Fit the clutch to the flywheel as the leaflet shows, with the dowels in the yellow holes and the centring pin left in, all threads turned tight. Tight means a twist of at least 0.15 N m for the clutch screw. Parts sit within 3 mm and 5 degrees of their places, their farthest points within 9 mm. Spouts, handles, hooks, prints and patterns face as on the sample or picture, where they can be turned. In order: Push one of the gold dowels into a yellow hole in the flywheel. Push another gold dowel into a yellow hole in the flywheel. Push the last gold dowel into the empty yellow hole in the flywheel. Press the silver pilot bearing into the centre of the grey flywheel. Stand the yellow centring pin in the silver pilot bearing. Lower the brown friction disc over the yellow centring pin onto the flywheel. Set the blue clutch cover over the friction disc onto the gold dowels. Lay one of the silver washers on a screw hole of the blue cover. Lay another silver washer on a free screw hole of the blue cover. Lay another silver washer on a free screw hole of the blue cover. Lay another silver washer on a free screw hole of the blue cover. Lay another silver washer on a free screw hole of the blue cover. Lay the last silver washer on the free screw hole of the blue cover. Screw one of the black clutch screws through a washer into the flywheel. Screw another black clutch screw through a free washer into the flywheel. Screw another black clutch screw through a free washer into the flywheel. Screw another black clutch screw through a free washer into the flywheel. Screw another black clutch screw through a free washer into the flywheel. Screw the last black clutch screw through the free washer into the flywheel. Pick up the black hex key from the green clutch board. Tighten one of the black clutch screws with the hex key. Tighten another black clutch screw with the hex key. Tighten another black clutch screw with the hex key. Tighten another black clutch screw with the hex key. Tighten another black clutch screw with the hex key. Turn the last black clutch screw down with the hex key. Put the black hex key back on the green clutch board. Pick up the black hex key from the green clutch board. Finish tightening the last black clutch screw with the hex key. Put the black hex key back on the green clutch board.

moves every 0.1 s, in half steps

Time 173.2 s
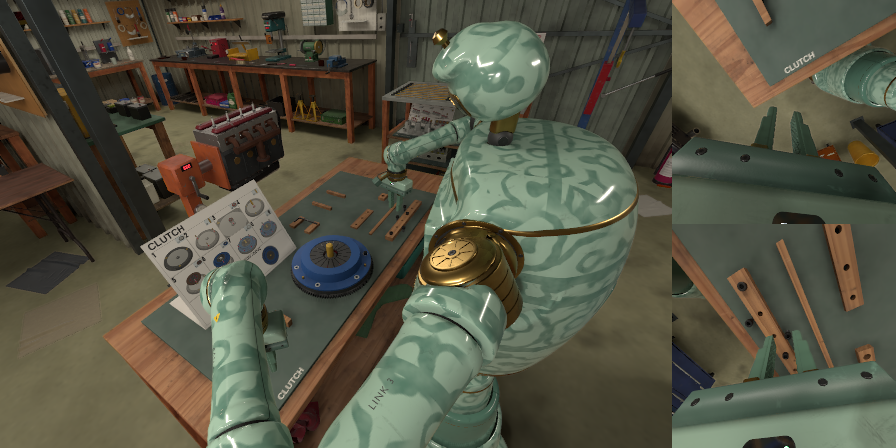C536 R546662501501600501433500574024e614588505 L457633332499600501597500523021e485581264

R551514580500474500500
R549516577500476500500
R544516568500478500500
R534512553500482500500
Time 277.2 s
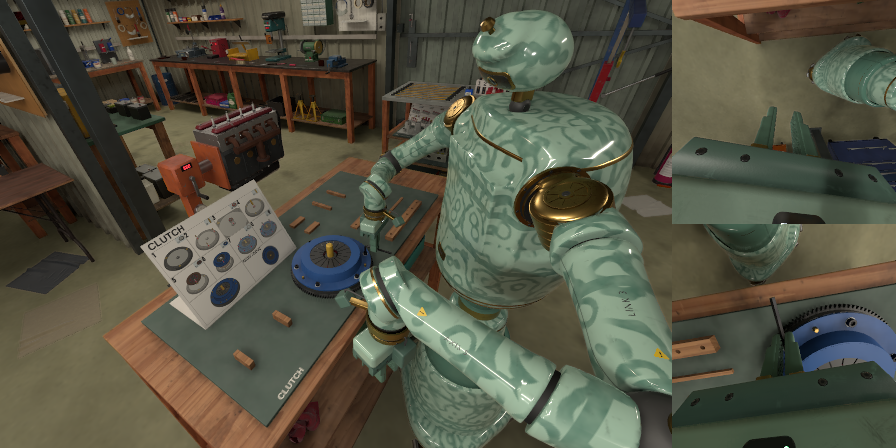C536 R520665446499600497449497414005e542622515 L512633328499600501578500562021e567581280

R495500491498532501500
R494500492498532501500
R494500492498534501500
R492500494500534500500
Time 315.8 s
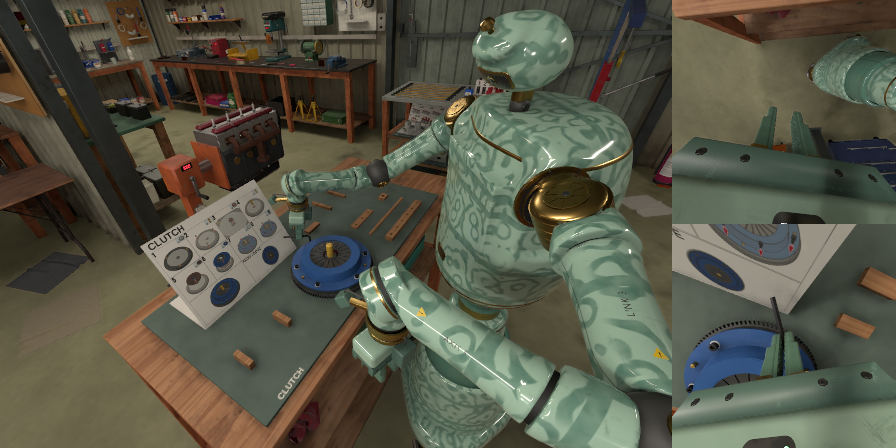C536 R457665469490599506501494600005e528620492 L512633328499600501578500562021e567581280

R503498500502496499500
R503498497502494499500
R503496497500494500500
R503494500
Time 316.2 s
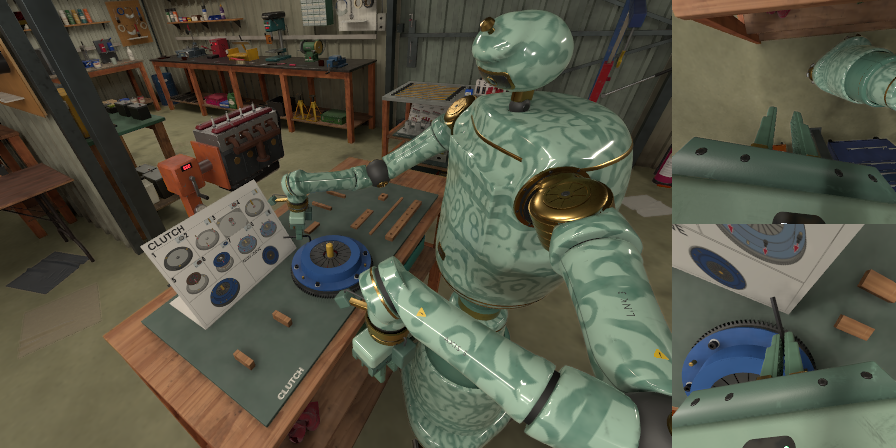C536 R457665468490599506498493600005e528620492 L512633328499600501578500562021e567581280

R503492500
R503488500500498497500
R502478499
R502470499500496500500
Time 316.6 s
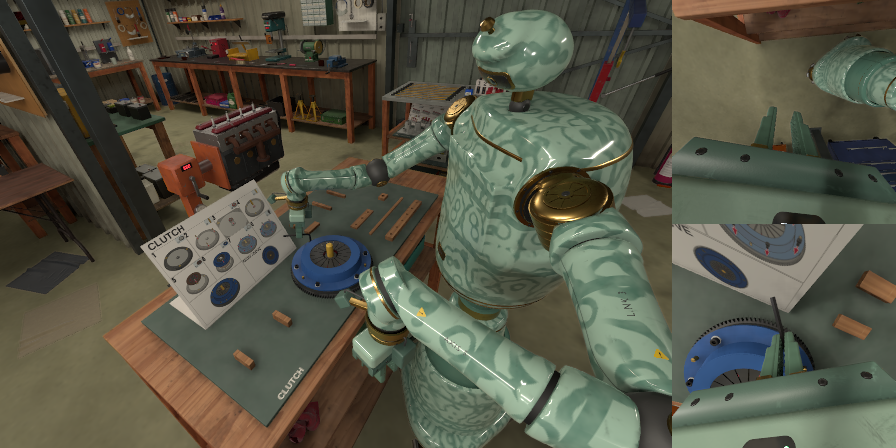C536 R457662468491599506497494600005e528619492 L512633328499600501578500562021e567581280

R502474496500490500500
R503482495500482497500
R502488490499474496500
R504492489497468497500
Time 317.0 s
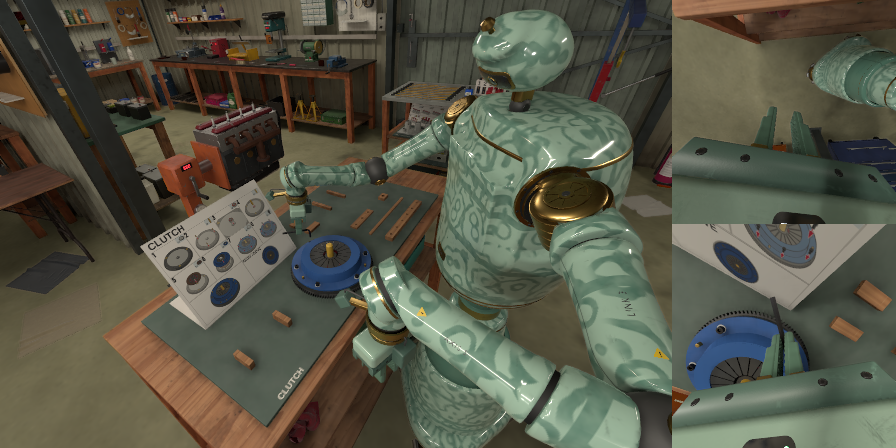C536 R457658468492600505486494599005e527618493 L512633328499600501578500562021e567581280

R504494489499466498500
R505494490500466497500
R505494488499468496500
R504494489499468496500
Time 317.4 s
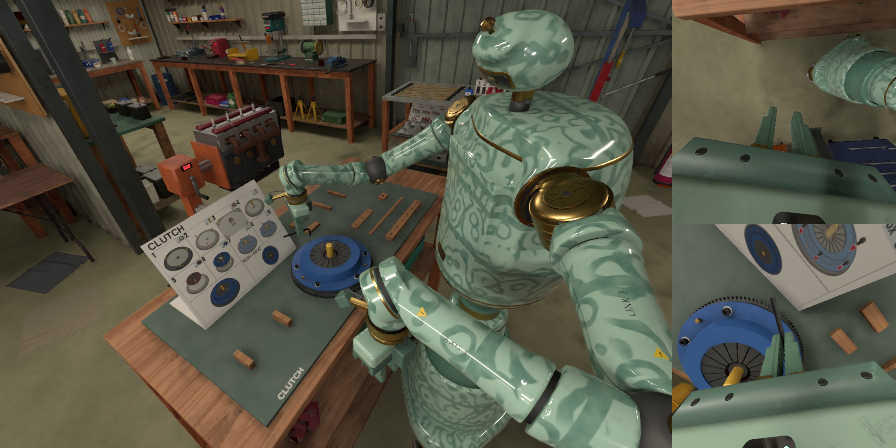C536 R458657465493600502461496592005e526617492 L512633328499600501578500562021e567581280

R504494489500466497500
R504494489500466497500
R504494489500466497500
R505496490500466497500
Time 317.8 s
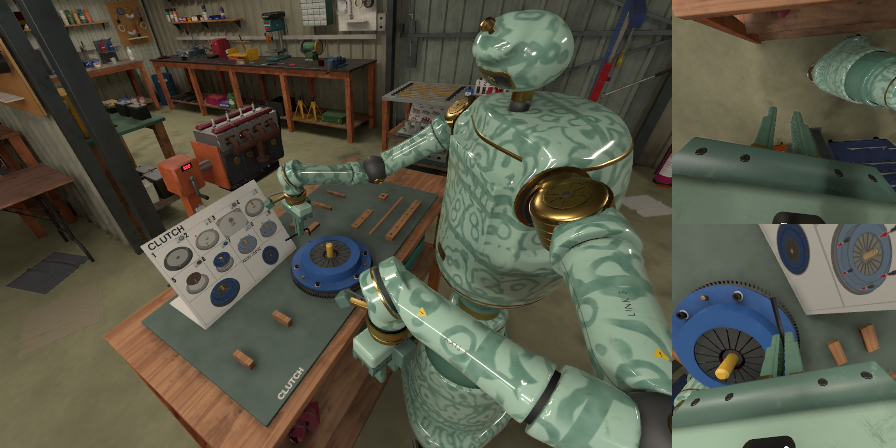C536 R459656462496600500439497579005e525616491 L512633328499600501578500562021e567581280

R505496490502466496500
R505496490502466496500
R505496490500468497500
R504498492502472499500
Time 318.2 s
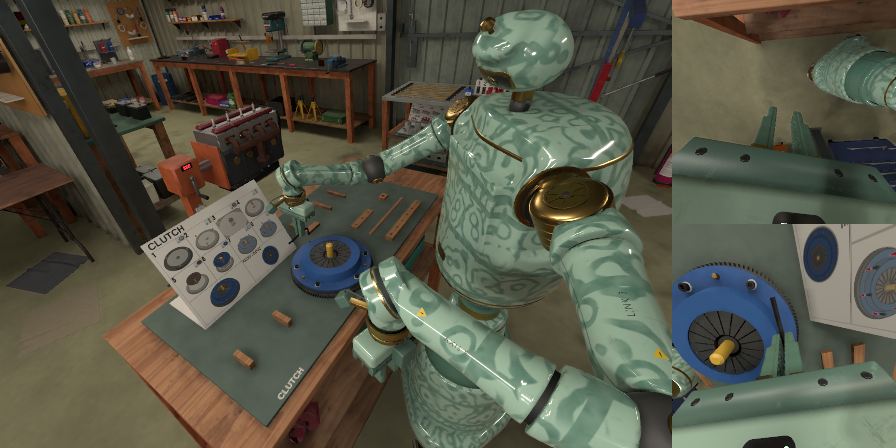C536 R460655460499600500418499558005e524615490 L512633328499600501578500562021e567581280

R502504493502478499500
R502510496502484499500
R502520499
R502528499500498500500
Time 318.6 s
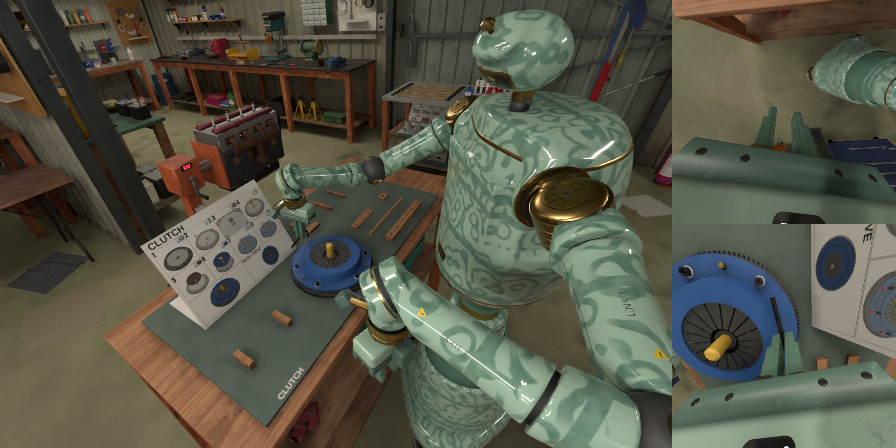C536 R460658459500600501412499547005e524615489 L512633328499600501578500562021e567581280

R502520499
hold
hold
hold
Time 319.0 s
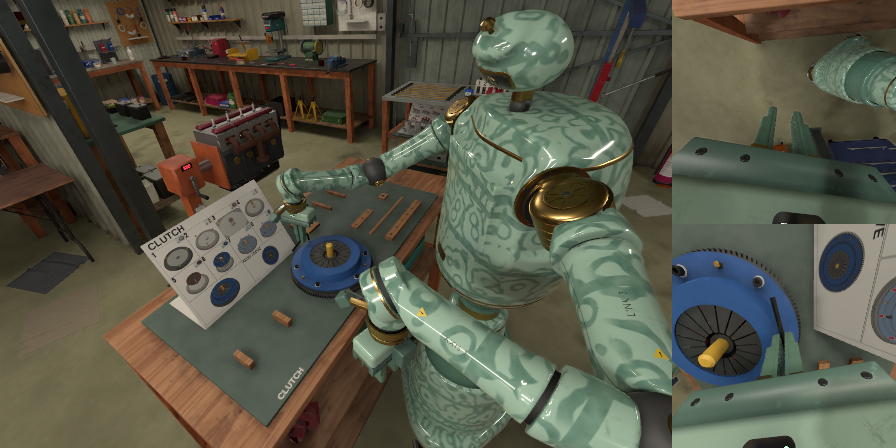C536 R460660459500600501412500547005e524616488 L512633328499600501578500562021e567581280

R505506509494500508500e517520514
R509510514488500513500
R507510512491500511500
R504510507497500505500
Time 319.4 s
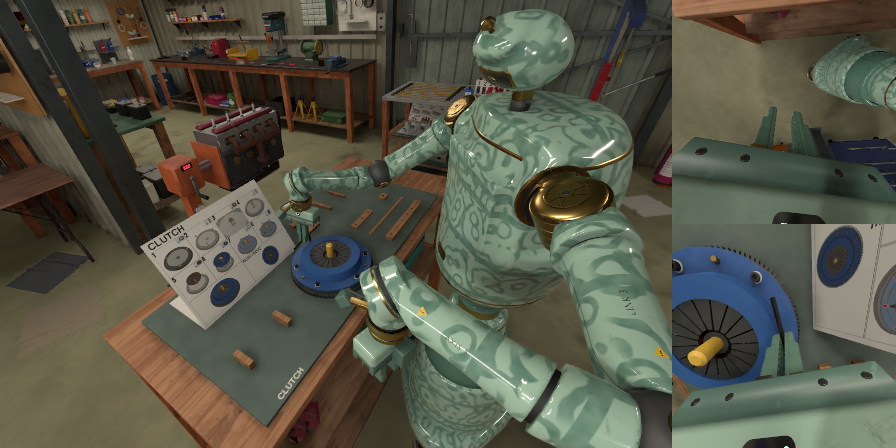C536 R461662461493600495412496547005e529621493 L512633328499600501578500562021e567581280

R501508502498500501500
R502504499
R502504499
R500506500
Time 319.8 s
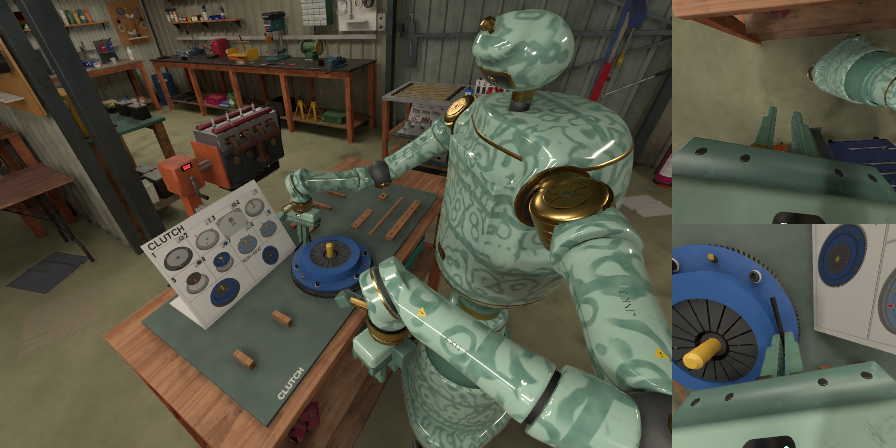C536 R461664461493600495412496547005e530622493 L512633328499600501578500562021e567581280

hold
hold
hold
R497500503500516500500
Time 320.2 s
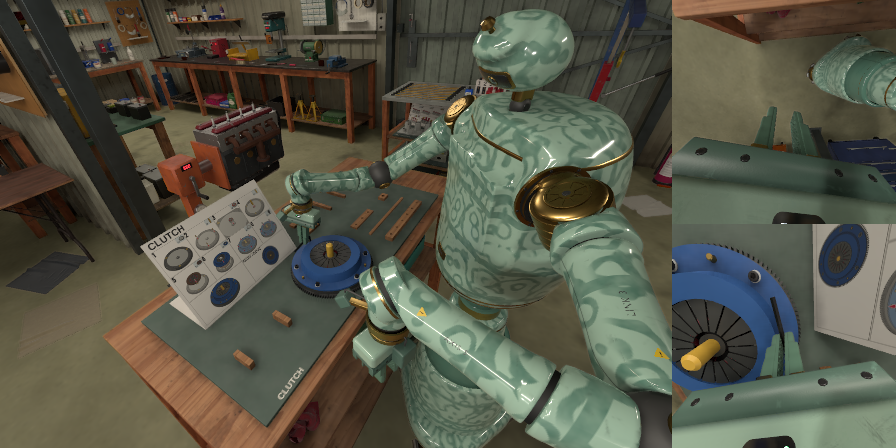C536 R461664461493600495413496548005e530622493 L512633328499600501578500562021e567581280

R494502505500532500500
R492500506500538500500
R494500508498538501500
R494500508498538501500
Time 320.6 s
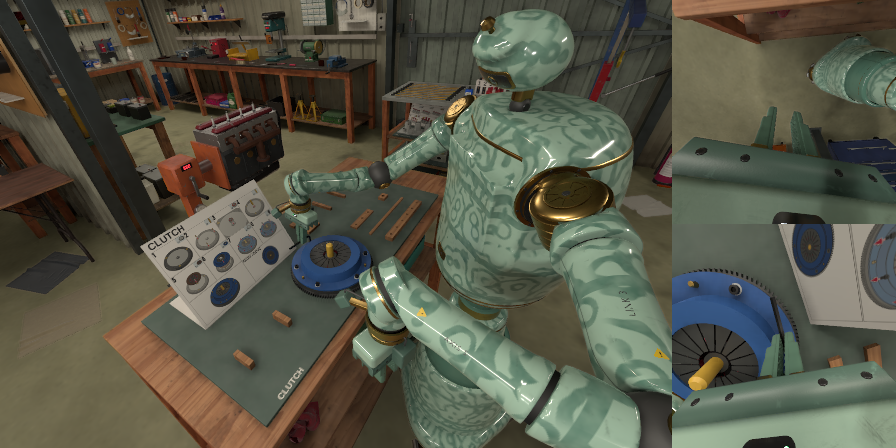C536 R459664463491600497430496571005e530622492 L512633328499600501578500562021e567581280

R494500508500538500500
R495500510500538500500
R495500510500538500500
R495500510500538500500
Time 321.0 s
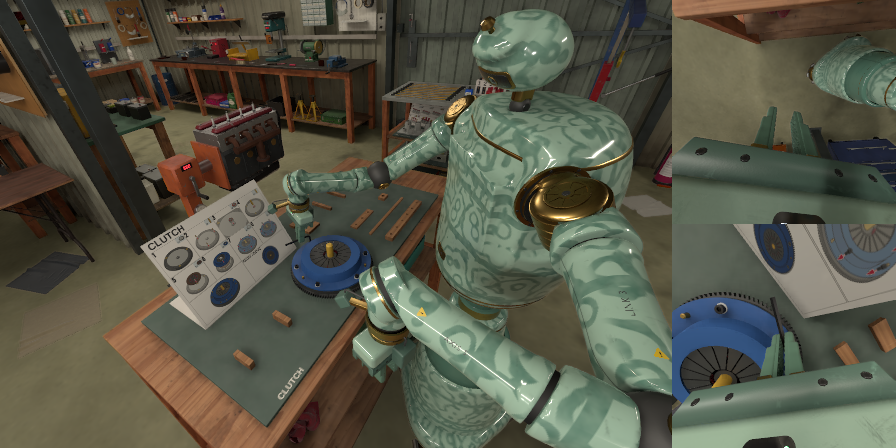C536 R458664465490600500454495588005e529621491 L512633328499600501578500562021e567581280

R498500510500534500500
R500500506500520500500
hold
hold
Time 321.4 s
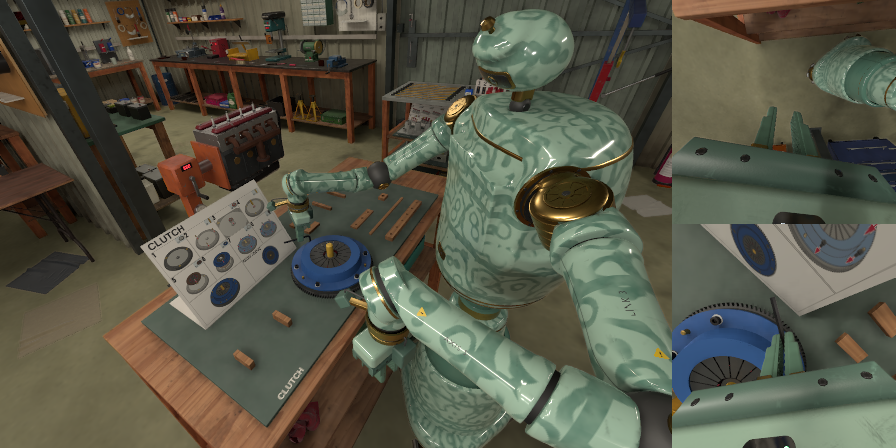C536 R457664466490600502465495594005e529621491 L512633328499600501578500562021e567581280

R500500506500516500500
R498500510500534500500
R499500511500538500500
R501500510500534500500
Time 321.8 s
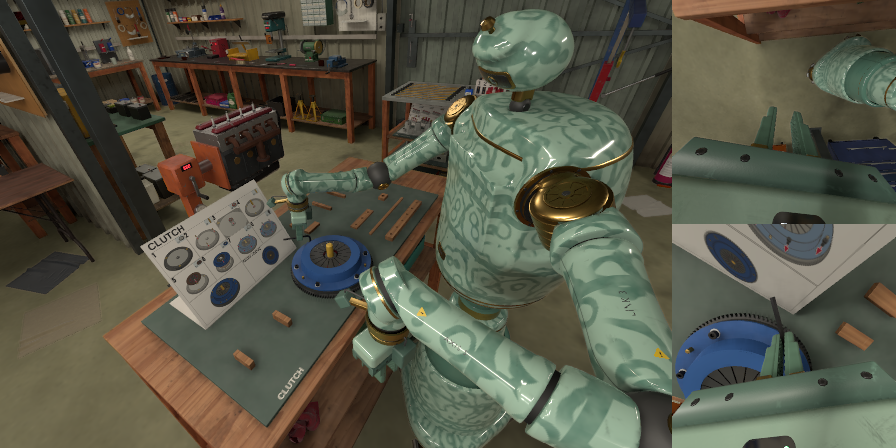C536 R457664467491600503484495599005e529621490 L512633328499600501578500562021e567581280

R501500507500522500500
hold
hold
R501500504500516500500
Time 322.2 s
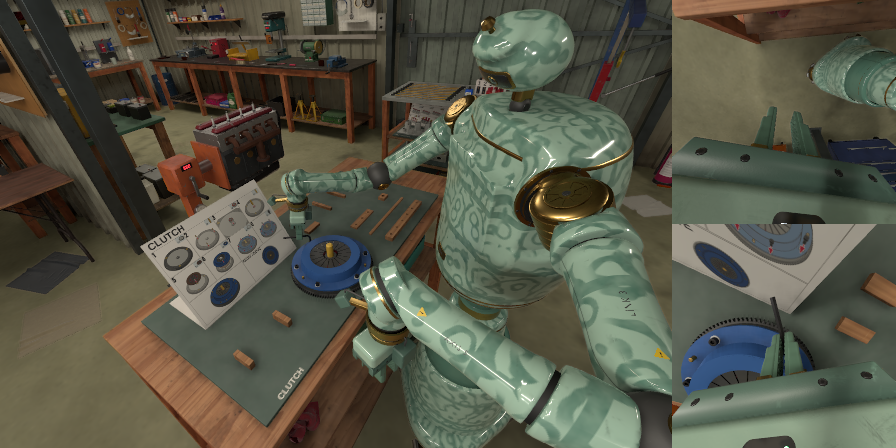C536 R457664468491599505495495600005e529621490 L512633328499600501578500562021e567581280

R501500510500532500500
R502500512500538500500
R502500512500538500500
R505500512500538500500
